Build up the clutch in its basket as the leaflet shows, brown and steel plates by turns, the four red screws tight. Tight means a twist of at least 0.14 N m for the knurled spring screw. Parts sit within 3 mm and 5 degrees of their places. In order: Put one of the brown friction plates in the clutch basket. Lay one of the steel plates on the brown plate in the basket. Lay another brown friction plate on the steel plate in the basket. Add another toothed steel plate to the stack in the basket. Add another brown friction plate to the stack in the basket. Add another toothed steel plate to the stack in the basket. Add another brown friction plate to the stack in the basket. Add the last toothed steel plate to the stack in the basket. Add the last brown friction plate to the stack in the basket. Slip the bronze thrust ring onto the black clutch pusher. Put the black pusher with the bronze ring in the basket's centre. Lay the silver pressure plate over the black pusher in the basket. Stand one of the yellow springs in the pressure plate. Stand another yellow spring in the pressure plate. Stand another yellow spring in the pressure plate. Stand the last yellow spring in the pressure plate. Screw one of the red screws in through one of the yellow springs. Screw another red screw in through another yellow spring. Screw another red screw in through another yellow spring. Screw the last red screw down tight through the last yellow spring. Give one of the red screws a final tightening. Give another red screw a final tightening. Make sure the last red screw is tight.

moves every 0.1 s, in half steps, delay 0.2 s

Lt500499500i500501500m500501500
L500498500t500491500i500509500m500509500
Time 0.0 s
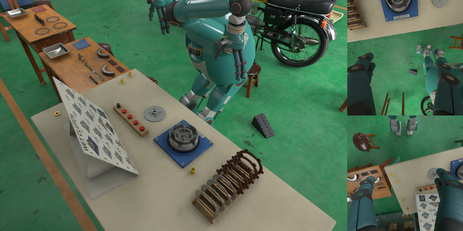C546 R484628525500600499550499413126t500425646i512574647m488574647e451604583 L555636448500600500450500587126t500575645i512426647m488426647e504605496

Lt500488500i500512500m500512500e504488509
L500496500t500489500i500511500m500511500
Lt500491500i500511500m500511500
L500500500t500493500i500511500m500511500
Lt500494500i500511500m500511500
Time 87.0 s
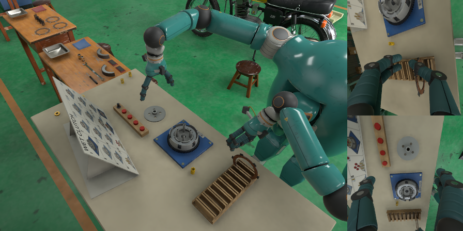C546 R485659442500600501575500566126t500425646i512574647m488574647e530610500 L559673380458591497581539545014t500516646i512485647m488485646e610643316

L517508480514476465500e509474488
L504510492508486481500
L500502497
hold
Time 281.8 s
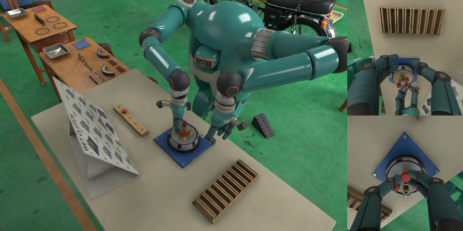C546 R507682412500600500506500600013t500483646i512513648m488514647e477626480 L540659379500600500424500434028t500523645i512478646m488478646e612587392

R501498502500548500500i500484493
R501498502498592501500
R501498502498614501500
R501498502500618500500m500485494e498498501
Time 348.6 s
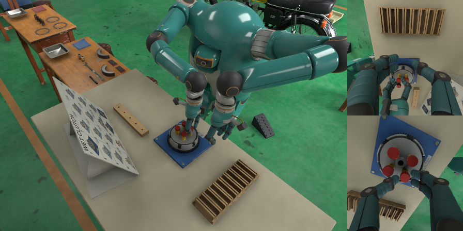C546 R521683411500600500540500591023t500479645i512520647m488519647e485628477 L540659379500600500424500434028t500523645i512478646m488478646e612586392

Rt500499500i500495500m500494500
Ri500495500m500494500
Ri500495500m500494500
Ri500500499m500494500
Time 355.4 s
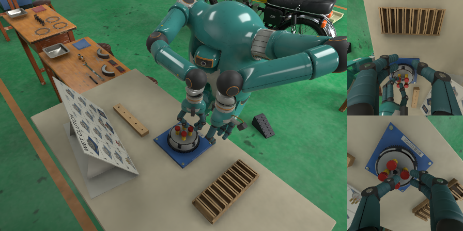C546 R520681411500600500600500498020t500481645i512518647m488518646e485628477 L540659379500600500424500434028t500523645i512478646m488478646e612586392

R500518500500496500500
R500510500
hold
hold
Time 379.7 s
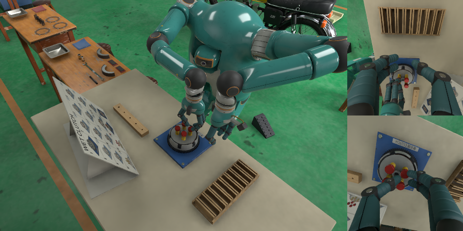C546 R520679411500600500584500446013t500483644i512512645m488513646e485629477 L540659379500600500424500434028t500523645i512478646m488478646e612586392

R474498502500618500500t500498501i500503501m500502501e485504506
R470498503500618500500m500502500e486508508
R470502503500618500500e486510508
R472500503500618500500e486508508
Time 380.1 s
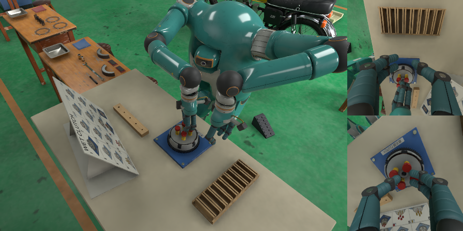C546 R515679412500600500513500401018t500482645i512517646m488517647e482630478 L540659379500600500424500434028t500523645i512478646m488478646e612586392

R475504504501618502500e488512507
R478502501500618503500e491510504
R486502501498620501500e495512504
R493506500500592500500e498512504
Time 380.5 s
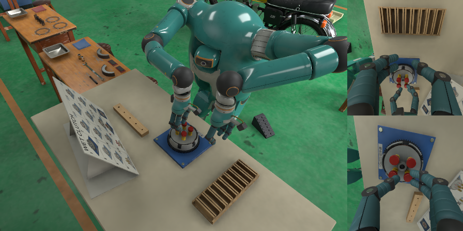C546 R509679412500600500433500426020t500481646i512518646m488519646e479632480 L540659379500600501424500434028t500523645i512478646m488478646e612586392

R498514501500546500500
R500520500
R500518500
R500514500
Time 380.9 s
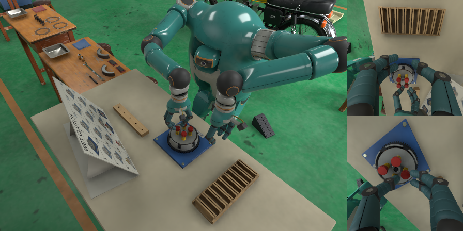C546 R507681412500600500402500481021t500481646i512518646m488519646e479635480 L540659379500600500424500434028t500523645i512478646m488478646e612587392

R502510499
hold
R500502500
hold
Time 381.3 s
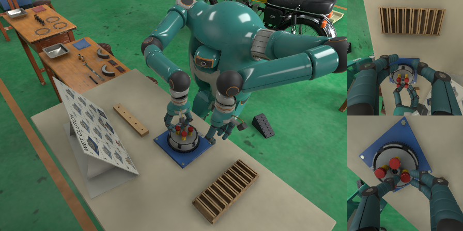C546 R507684412500600500402500481021t500481646i512518646m488519646e479636481 L540659379500600500424500434028t500523645i512478646m488478646e612587392

hold
Rt500505500i500496500m500496500
R500500503
Rt500505500i500495500m500496500
Rt500500499i500495500m500495500
Rt500499499i500501500
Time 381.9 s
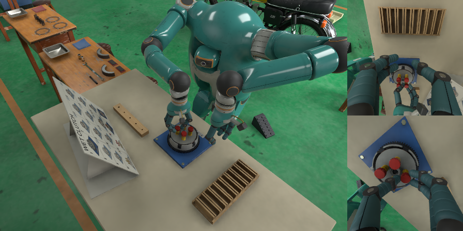C546 R507684412500600500402500481016t500483646i512516646m488516646e478636481 L540659379500600500424500434028t500523645i512478646m488478646e612587392

Rm500495500
Rt500506498i500495498m500497499
Rt500517493i500486495m500490495
Rt500523490i500481493m500485493
R500500500500504500500i500483493
R500500500500520500500
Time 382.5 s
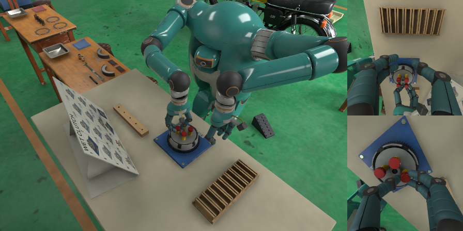C546 R507684413500600500402500481012t500484645i512514646m488512646e478637481 L540659379500600500424500434028t500523645i512478646m488478646e612587392

R500500500500536500500
R500500500500546500500
R499500498500548500500t500523489i500481492m500484493
R499500498500548500500t500525486i500479490m500482491
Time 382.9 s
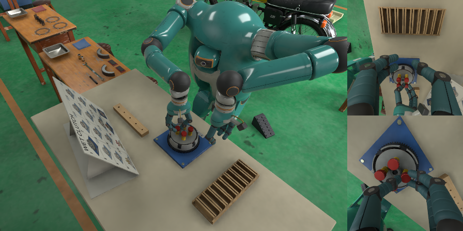C546 R507684413500600500400500494010t500485645i512513646m488511646e479637481 L540659379500600500424500434028t500523645i512478646m488478646e612587392

R500500500500544500500t500528484i500477489m500480490
R500500500500528500500
hold
Rt500527485
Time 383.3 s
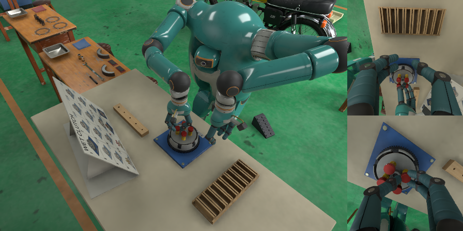C546 R507684412500600500404500528009t500485645i512513646m488511646e479639481 L540659379500600500424500434028t500523645i512478646m488478646e612587392

hold
Rt500521489i500482492m500485493
R498500501500502500500t500507497i500494498m500495498
Rt500499500i500501500m500501500
Rt500498500i500502500m500502500
R500500500t500498500i500503500m500503500
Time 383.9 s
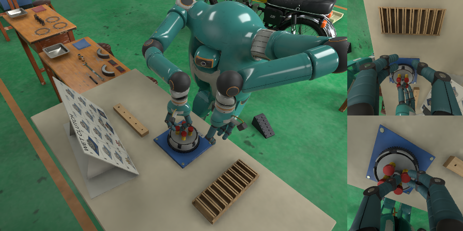C546 R507684412500600500405500532011t500484645i512513646m488511646e479639481 L540659379500600500424500434028t500523645i512478646m488478646e612587392

hold
hold
Ri500501500
R500500500500494500500
R500500500500470500500
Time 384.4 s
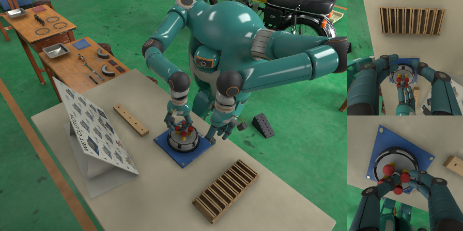C546 R507684413500600500406500533016t500482645i512516646m488514646e479639481 L540659379500600500424500434028t500523645i512478646m488478646e612587392

R500500500500446500500e496486501
R500498500500432500500
R498498501500434500500t500501500i500501500m500501500
R498502501500458500500
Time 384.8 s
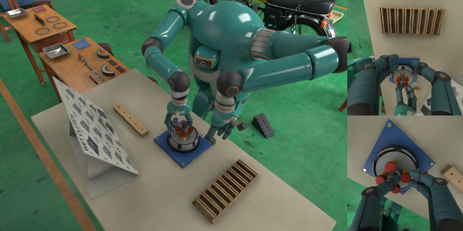C546 R507684413500600500400500506017t500482645i512517646m488514646e479638481 L540659379500600500424500434028t500523645i512478646m488478646e612587392

R500500500m500502500
Rm500502500
hold
hold
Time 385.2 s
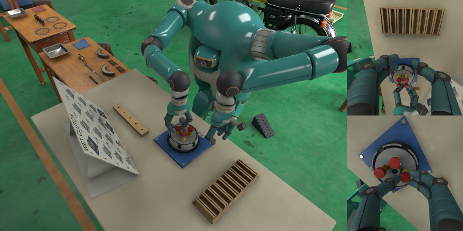C546 R507684413500600500402500481017t500482645i512518646m488515646e478636481 L540659379500600500424500434028t500523645i512478646m488478646e612586392

Rt500504500i500495500m500497501
R499500498
Rt500499500m500496500
Ri500501500m500495500
Ri500501500m500495500
Rm500498500
Rt500511496i500491497m500493497
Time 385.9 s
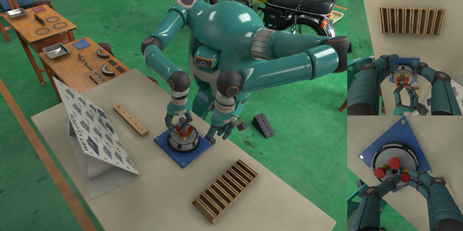C546 R507684412500600500402500481015t500482645i512515647m488513647e479636481 L540659379500600500424500434028t500523645i512478646m488478646e612586392

Rt500519492i500485494m500488494
R502500499500510500500t500514495i500488496m500491496
R502500499500528500500t500516494i500488496m500489495
R500500500500542500500t500518492i500486495m500486494
R500500500500548500500t500521490i500484493m500483492
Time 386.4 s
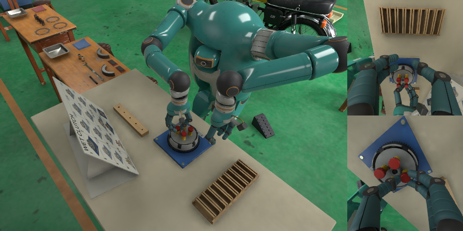C546 R507684412500600500401500484011t500484645i512513646m488511646e479636481 L540659379500600500424500434028t500523645i512478646m488478646e612586392

R500500500500548500500t500523488i500482492m500481491
R499500498500548500500t500526486i500479490m500481490
R499500498500538500500t500527485i500478489m500480489
hold
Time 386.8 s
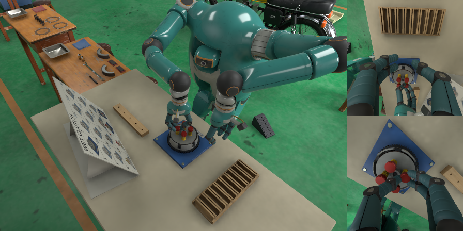C546 R507684413500600500401500516009t500485645i512513646m488510646e479638481 L540659379500600500424500434028t500523645i512478646m488478646e612586392

R499500498500506500500m500481490
hold
hold
Rt500514494i500489496m500490496
